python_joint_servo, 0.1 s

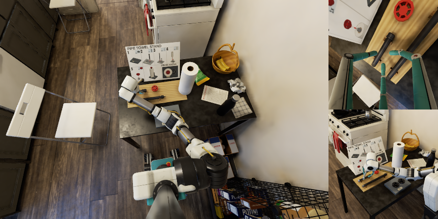R joints 50 -10 -51 77 15 -101 -127, 673 124 72, 34 0 -94, -94 0 -34, 43, tips 0 -27 200, 24 14 199, -24 14 199. Torso joints 314. Camera 89 -11 1074, 37 -6 -93, -15 -99 0
arm.servo_j([0.881, -0.167, -0.888, 1.339, 0.266, -1.759, -2.222])
arm.gripper.move(0.043)
arm.move_thumb(0.000, -0.027, 0.200)
arm.move_index(0.024, 0.014, 0.199)
arm.move_middle(-0.024, 0.014, 0.199)
torso.move(0.314)

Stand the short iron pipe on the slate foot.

arm.servo_j([0.878, -0.168, -0.909, 1.251, 0.268, -1.666, -2.227])
